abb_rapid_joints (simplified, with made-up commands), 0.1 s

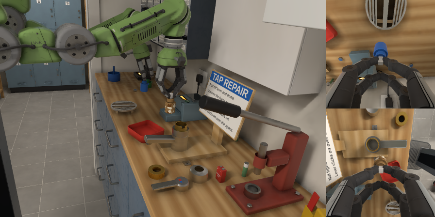R joints -19 8 71 34 119 148 -52, 547 -38 202, 0 0 -100, -98 -18 0, 4, tips 18 -9 146, 18 11 146, -18 4 145, -18 -5 145. L joints 12 -29 79 66 140 124 39, 508 277 167, 29 2 -96, -6 100 0, 4, tips 18 9 146, 18 -10 147, -18 -5 145, -18 5 145. Torso joints 844. Base. Camera 379 -820 477, 17 90 -39, 98 -16 6
T_ROB_R: MoveAbsJ [-18.9,7.8,71.2,34.3,119.5,148.5,-52.3], v10, fine, tool0;
T_ROB_R: g_MoveTo 3.6;
T_ROB_R: Set_thumb [18.4,-8.9,146.5];
T_ROB_R: Set_index [18.4,10.7,146.4];
T_ROB_R: Set_middle [-18.4,4.3,145.2];
T_ROB_R: Set_ring [-18.4,-5.5,145.1];
T_ROB_L: MoveAbsJ [11.9,-29.1,79.3,66.4,139.5,123.6,39.3], v10, fine, tool0;
T_ROB_L: g_MoveTo 3.5;
T_ROB_L: Set_thumb [18.4,9.4,146.4];
T_ROB_L: Set_index [18.4,-10.1,146.6];
T_ROB_L: Set_middle [-18.4,-4.9,144.6];
T_ROB_L: Set_ring [-18.4,4.8,144.6];
Set_torso [844.4];
Set_base [0.0,0.0,0.0];

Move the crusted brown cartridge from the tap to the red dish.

T_ROB_R: MoveAbsJ [-24.2,3.8,68.7,40.1,120.7,147.1,-45.7], v300, fine, tool0;
T_ROB_R: g_MoveTo 0.0;
T_ROB_R: Set_thumb [18.4,13.8,133.9];
T_ROB_R: Set_index [18.4,-21.5,127.7];
T_ROB_R: Set_middle [-18.4,-23.6,127.1];
T_ROB_R: Set_ring [-18.4,22.3,128.1];
T_ROB_L: MoveAbsJ [11.9,-29.1,79.3,66.4,139.5,123.6,39.4], v10, fine, tool0;
T_ROB_L: g_MoveTo 0.0;
T_ROB_L: Set_thumb [18.4,-13.2,134.5];
T_ROB_L: Set_index [18.4,21.3,128.4];
T_ROB_L: Set_middle [-18.4,20.6,128.0];
T_ROB_L: Set_ring [-18.4,-20.7,128.0];
Set_base [0.0,0.1,0.0];
